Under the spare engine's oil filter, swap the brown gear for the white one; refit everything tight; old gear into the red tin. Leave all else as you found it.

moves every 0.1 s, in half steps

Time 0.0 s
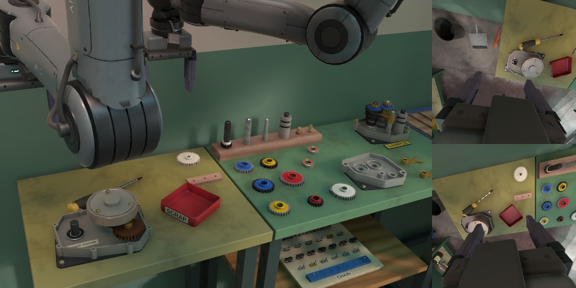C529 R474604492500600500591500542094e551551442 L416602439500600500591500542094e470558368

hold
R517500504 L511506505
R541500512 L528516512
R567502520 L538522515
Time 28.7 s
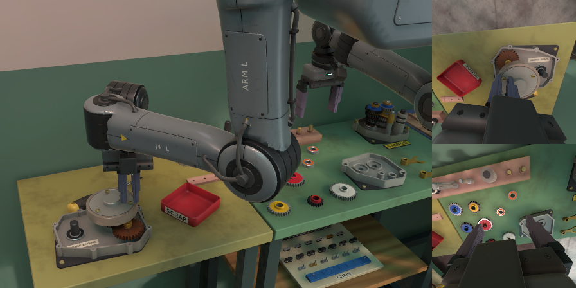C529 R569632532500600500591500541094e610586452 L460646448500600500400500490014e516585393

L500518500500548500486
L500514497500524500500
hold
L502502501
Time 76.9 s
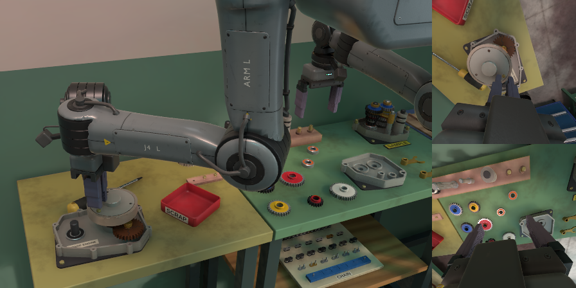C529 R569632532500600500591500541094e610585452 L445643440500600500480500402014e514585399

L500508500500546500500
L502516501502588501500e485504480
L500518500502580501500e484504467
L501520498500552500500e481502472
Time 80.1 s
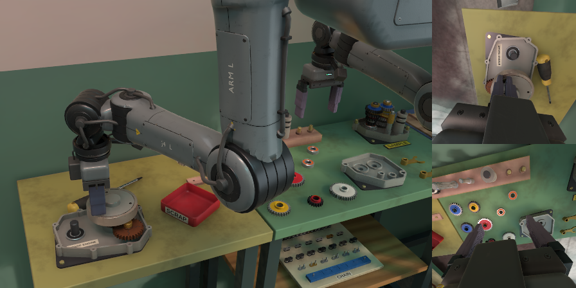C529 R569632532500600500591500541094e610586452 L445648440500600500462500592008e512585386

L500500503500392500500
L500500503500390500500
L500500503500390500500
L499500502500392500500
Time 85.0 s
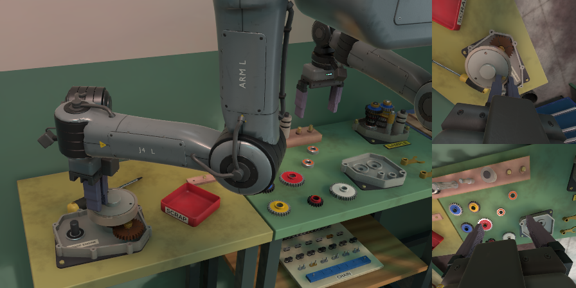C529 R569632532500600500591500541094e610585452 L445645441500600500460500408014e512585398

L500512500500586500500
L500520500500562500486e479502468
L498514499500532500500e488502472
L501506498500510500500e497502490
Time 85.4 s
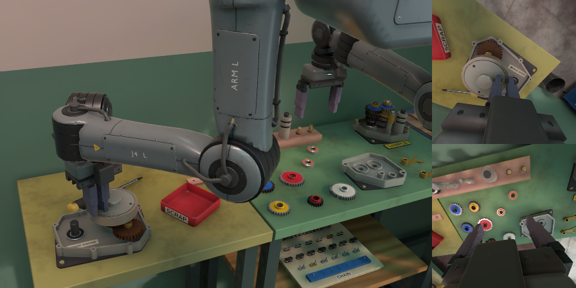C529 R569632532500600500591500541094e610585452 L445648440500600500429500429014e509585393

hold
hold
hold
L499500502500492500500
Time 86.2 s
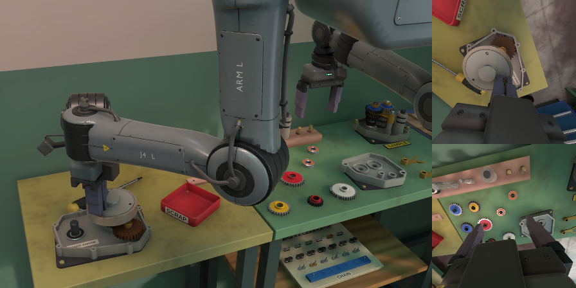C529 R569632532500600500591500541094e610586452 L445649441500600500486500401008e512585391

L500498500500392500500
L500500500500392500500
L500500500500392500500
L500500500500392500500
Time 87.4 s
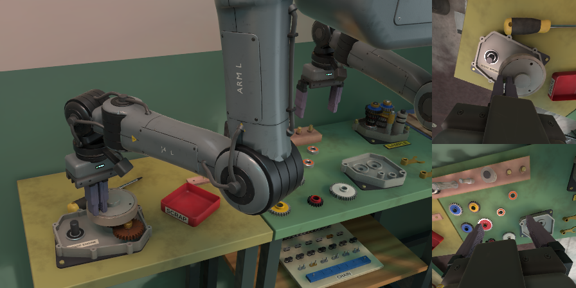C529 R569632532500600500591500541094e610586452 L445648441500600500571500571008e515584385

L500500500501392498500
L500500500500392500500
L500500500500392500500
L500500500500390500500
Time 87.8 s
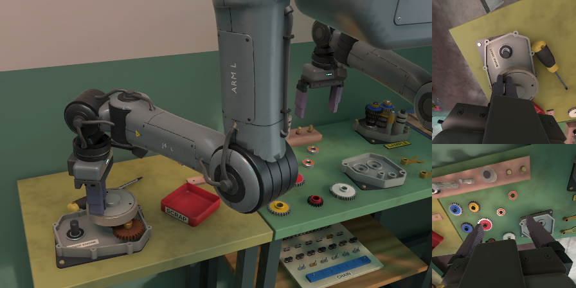C529 R569632532500600500591500541094e610586452 L445648440500600500506500600008e513585386

L499500502500390500500
L499500502500392500500
L502500501500392500500
L502500501500392500500
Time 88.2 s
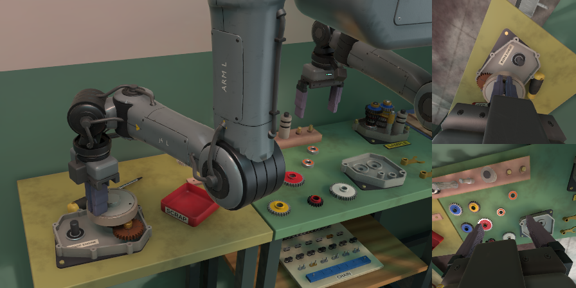C529 R569632532500600500591500541094e610586452 L445648440500600500430500571008e510585388

L500500500501392498500
L499500502501390498500e485502514
L499500502500392500500e492500504
L499500502500392500500e498500499
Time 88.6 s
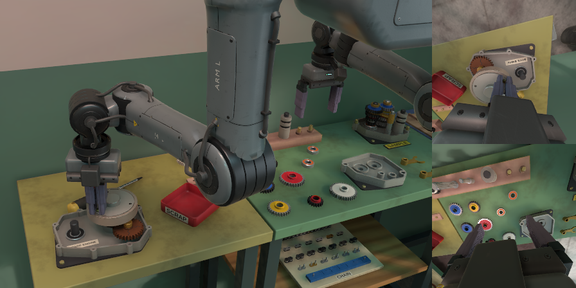C529 R569632532500600500591500541094e610586452 L445648441500600500401500487008e507586390

L500500500500390500500e500500500
L500500500500392500500e500500500
L500500500500392500500e501498498
L500500500500398500510e500500500
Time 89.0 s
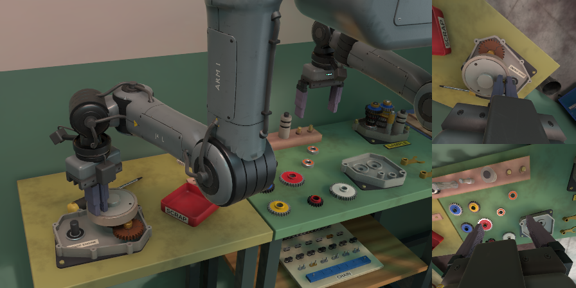C529 R569632532500600500591500541094e610586452 L445648441500600500442500418008e507586390

L500500500500436500506
L500500500500478500500
hold
hold
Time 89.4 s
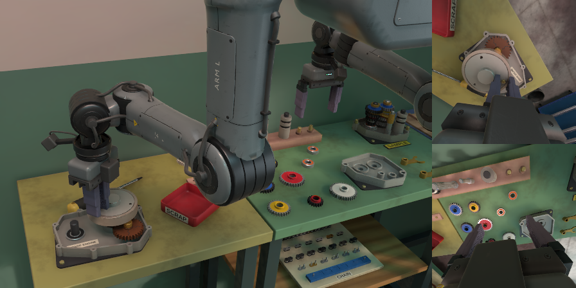C529 R569632532500600500591500541094e609586452 L445648441500600500459500409017e507586390

hold
hold
hold
L499488502500540500500
L499478502500578500500
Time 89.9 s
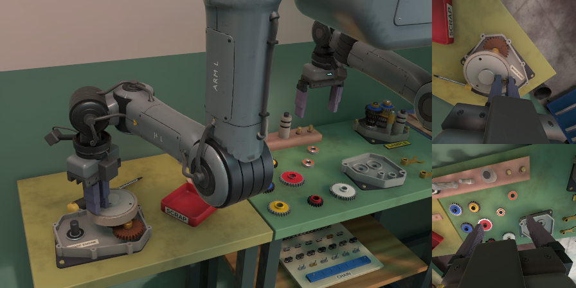C529 R569632532500600500591500541094e609586452 L445647441500600500448500414014e506586389

L500484497500596500500
L501494498500604500500
L503500502500606500500
L500500500500606500500
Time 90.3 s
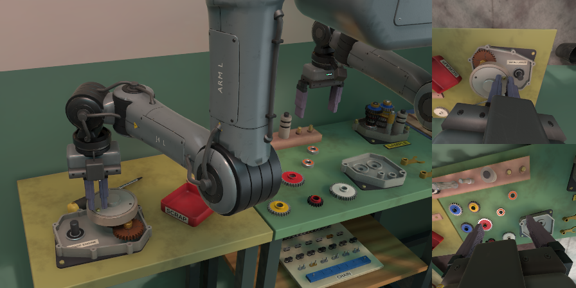C529 R569632532500600500591500541094e609586452 L445645441500600500401500484014e508585384

L498500499500606500500
L500500500500606500500
L500500500500606500500
L500500500501606498500
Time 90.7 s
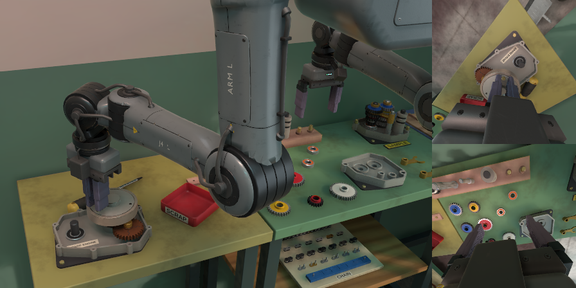C529 R569632532500600500591500541094e609586452 L445645441500600500421500561014e512585383

L500500500501606498500
L500500500502606501500
L500500500502606501500
L500500500500606500500
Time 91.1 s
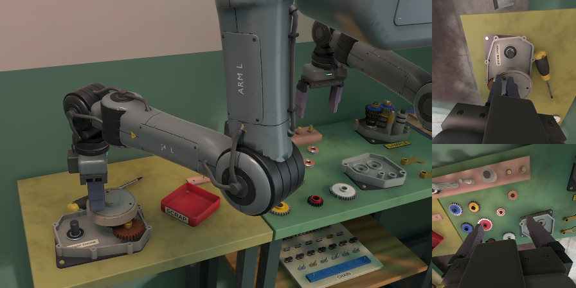C529 R569632532500600500591500541094e609586452 L445645441500600500480500598014e516584384

L500500500500606500500
L500500500500606500500
L500500500500606500500
L500500500500606500500
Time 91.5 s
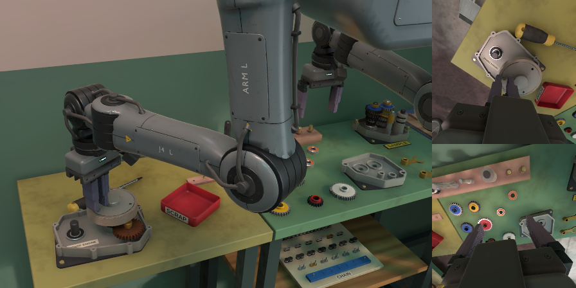C529 R569632532500600500591500541094e610586452 L445645441500600500557500582014e517584386

L500500500500606500500
L502500501500606500500
L500500500500606500500
L500500500500606500500
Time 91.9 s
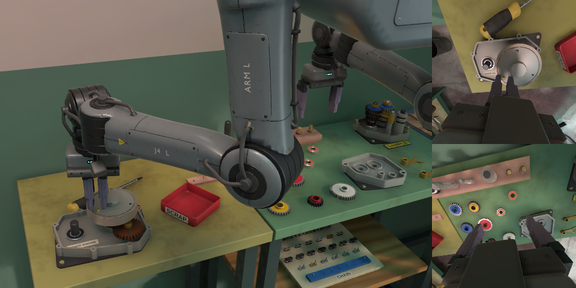C529 R569632532500600500591500541094e610586452 L445645441500600500600500505014e517585389

L500500500500606500500e488502524
L500500500500606500500
L499500502500606500500
L500500500500606500500
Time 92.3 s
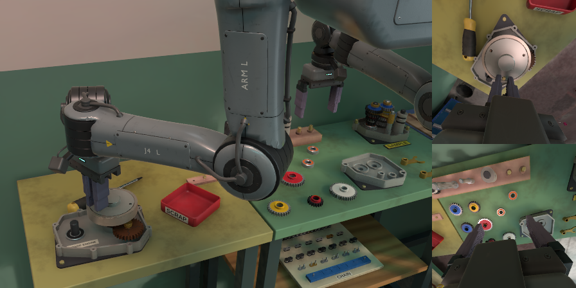C529 R569632532500600500591500541094e610585452 L445645441500600500579500438014e514585394

L500500500500606500500
L500500500500606500500e492502519
L500500500500606500500e496502509
L500500500500606500500e502500501
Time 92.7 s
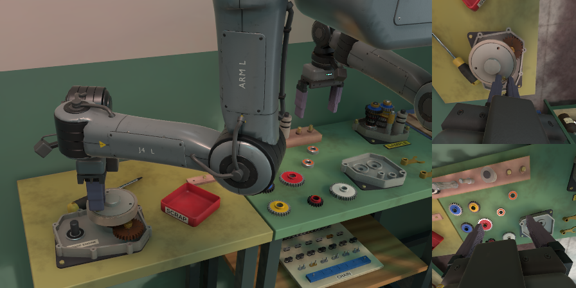C529 R569632532500600500591500541094e610586452 L445645441500600500499500400014e512585397

L500500500500606500500e501500498
L500502500500602500500e498500499
L500512500500584500500
L500520500500562500486e478502472
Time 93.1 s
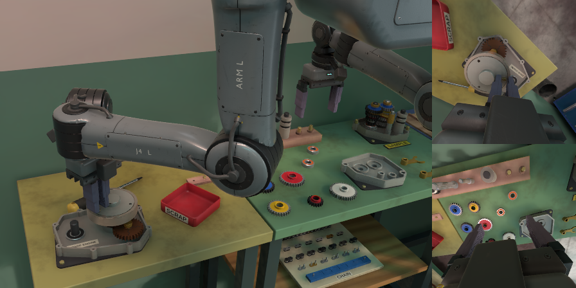C529 R569632532500600500591500541094e610586452 L445647441500600500436500423014e511585396

L500514497500534500500e486502475
L501506498500510500500e497500490
hold
hold
hold
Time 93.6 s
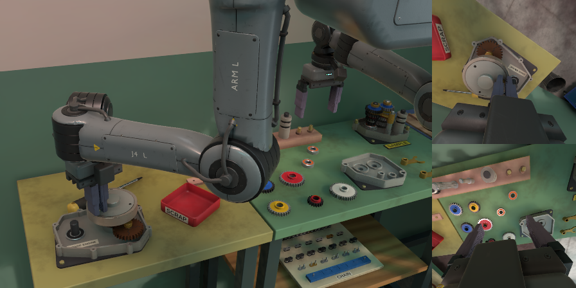C529 R569632532500600500591500541094e610586452 L445648440500600500429500430008e509586393

L502500501500492500500
L500500503500454500500
L499500502500412500500
L500500500500394500500
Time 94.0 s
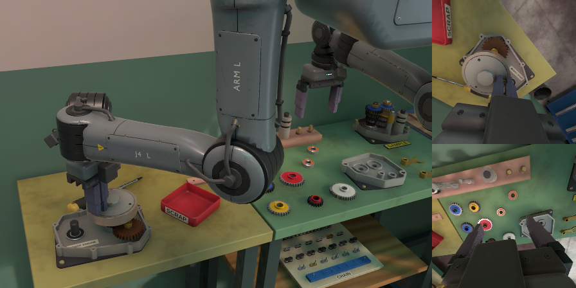C529 R569632532500600500591500541094e610586452 L445648441500600500457500410008e511585392

L500500500502392501500
L500500500500392500500
L500500500500392500500
L500500500500392500500
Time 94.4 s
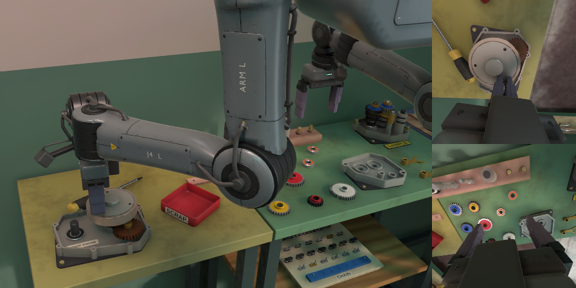C529 R569632532500600500591500541094e610586452 L445648441500600500527500404008e514585389

L500500500500392500500
L500500500500392500500
L500500500500390500500
L500500500500390500500
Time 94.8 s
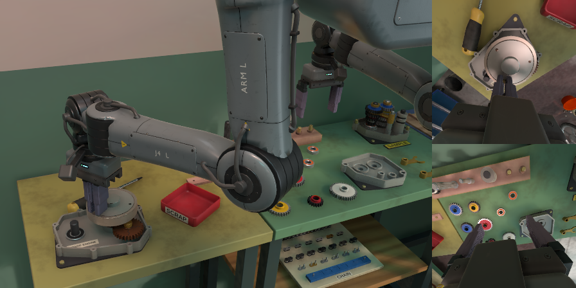C529 R569632532500600500591500541094e610586452 L445648441500600500590500455008e516584386

L500500500500392500500
L500500500501392498500
L500500500501392498500
L502500501500390500500
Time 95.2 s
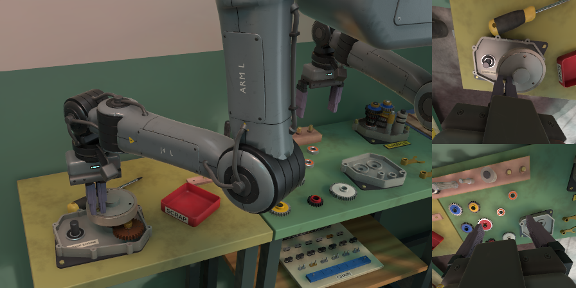C529 R569632532500600500591500541094e610586452 L445648441500600500589500546008e516584386

L500500500500392500500
L500500500500392500500
L502500501500392500500
L500500500500392500500
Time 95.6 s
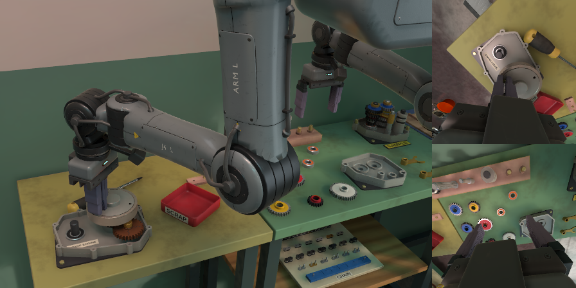C529 R569632532500600500591500541094e610586452 L445648441500600500526500596008e514584385

L500500500500392500500
L500500500500392500500
L500500500501392498500
L499500502501392498500
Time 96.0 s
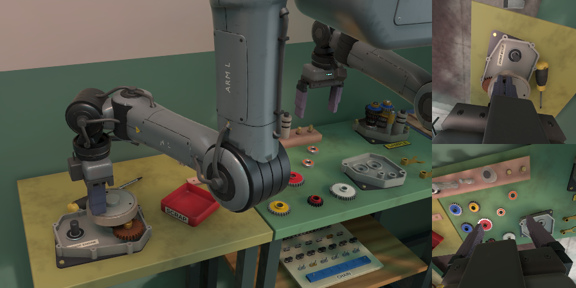C529 R569632532500600500591500541094e610586452 L445648440500600500447500585008e511585387

L500500503500390500500
L500500503500390500500
L502500501500392500500
L500500500500392500500e492500504
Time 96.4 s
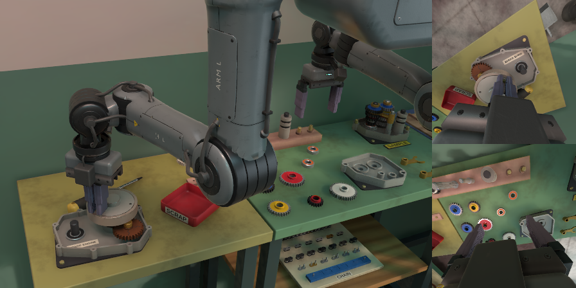C529 R569632532500600500591500541094e610586452 L445648441500600500404500527008e506586390

L499500502500392500500e501500498
L500500500500392500500e501500498
L500500500500392500500e500500500
L500500500500390500500e500500500
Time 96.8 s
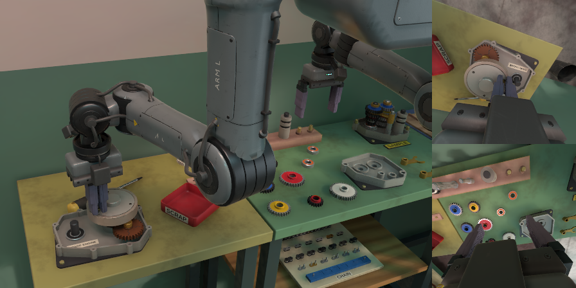C529 R569632532500600500591500541094e610586452 L445648441500600500421500439008e507586390

L500500500500398500510e497500500
L500500500500438500507
L500500500500478500500
hold
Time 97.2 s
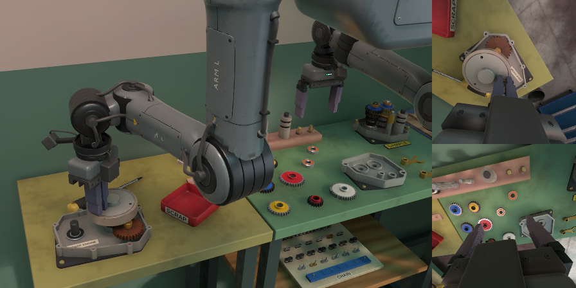C529 R569632532500600500591500541094e610586452 L445648441500600500459500409013e506586390

hold
hold
hold
hold
L499490502500538500500
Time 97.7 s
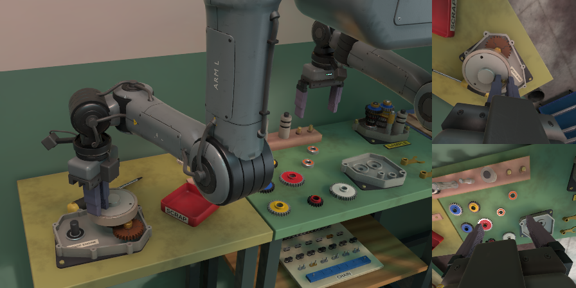C529 R569632532500600500591500541094e610586452 L445648441500600500459500409015e506586390

L499480502500578500500
L500486497500596500500
L501496498500604500500
L502500501500606500500
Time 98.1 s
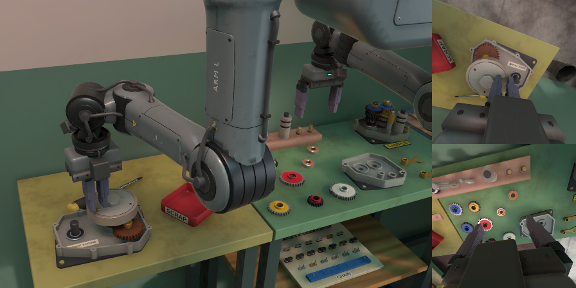C529 R569632532500600500591500541094e609586452 L445645441500600500410500456015e507585385

L500500500500606500500
L498498499500604500500
L500500500500604500500
L500500500500606500500
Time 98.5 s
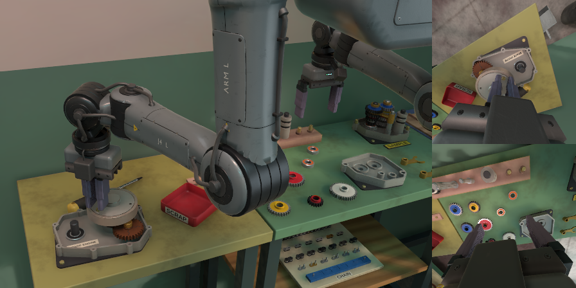C529 R569632532500600500591500541094e610586452 L445645441500600500406500534015e511585384

L500500500501606498500
L500500500501604498500
L499500502502606501500
L500500500502606501500
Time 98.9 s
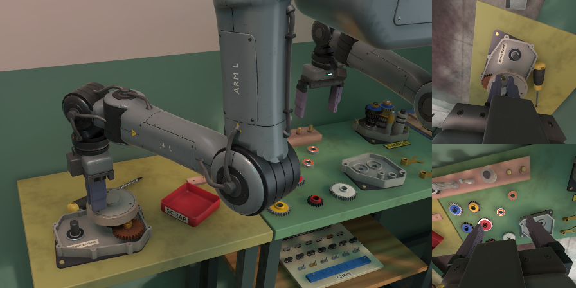C529 R569632532500600500591500541094e610586452 L445645441500600500460500592015e515584384

L500500500500604500500
L500500500500606500500
L500502500500602500500
L500512500500576500500
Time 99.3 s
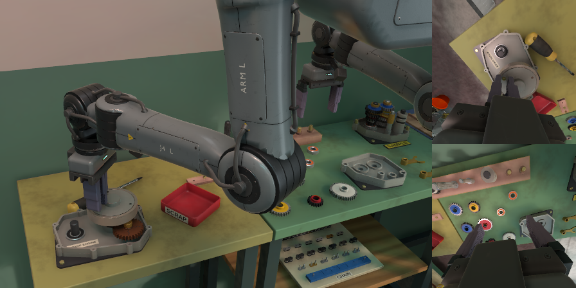C529 R569632532500600500591500541094e610586452 L445645441500600500537500593015e516584386

L500520500500546500486
L502514501500522500500
L500504500
L500500500500500500500
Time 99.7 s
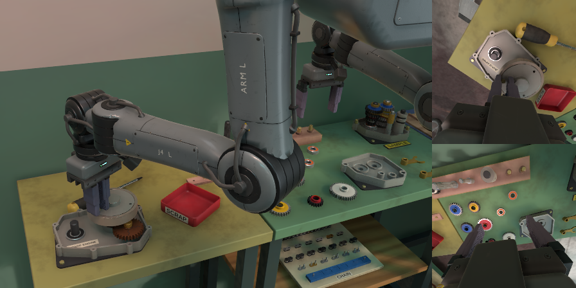C529 R569632532500600500591500541094e610586452 L445648441500600500557500582015e516584386

hold
L500500500
L500500500500492500500
L500500500500456500500
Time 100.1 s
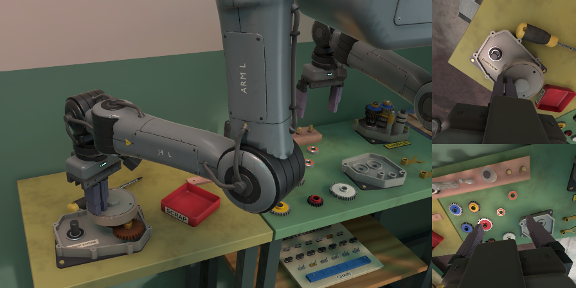C529 R569632532500600500591500541094e610586452 L445648441500600500555500584008e516584386

L500500500500418500500
L500500500500400500500
L500500500500396500500
L500500500500396500500
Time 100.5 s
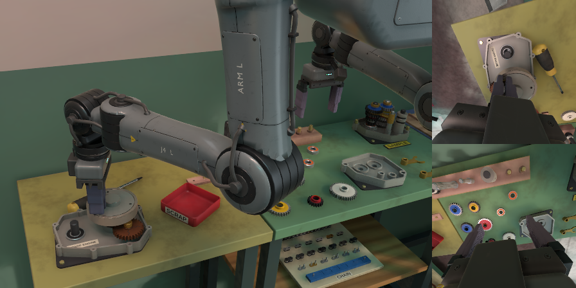C529 R569632532500600500591500541094e610586452 L445648441500600500498500600008e515584385

L500500500500396500500
L500500500500396500500
L500500500500396500500
L499498502500396500500
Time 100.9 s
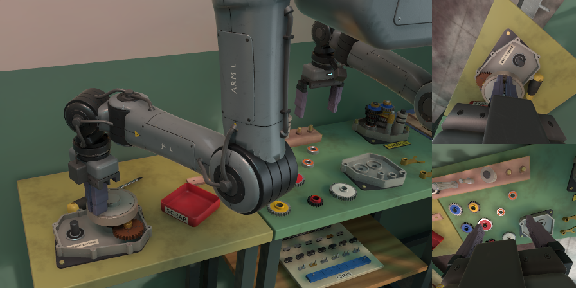C529 R569632532500600500591500541094e610586452 L445648441500600500427500568008e513585385

L499498502500396500500e492502504
L500498500500396500500
L500496500500396500500
L499496502500396500500
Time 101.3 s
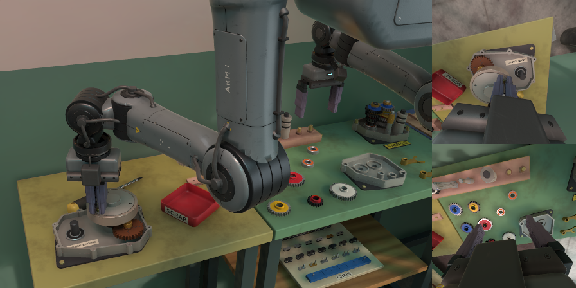C529 R569632532500600500591500541094e610586452 L445648441500600500401500485008e510585386

L499496502500398500500
L500496500500398500500
L500498500500396500500
L500498500500396500500e487502505
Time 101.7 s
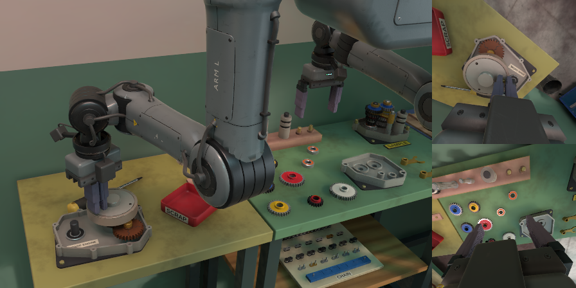C529 R569632532500600500591500541094e610586452 L445647441500600500441500419008e506586389

L500500500500404500500
L500502497500440500500
hold
L500500500498498499500
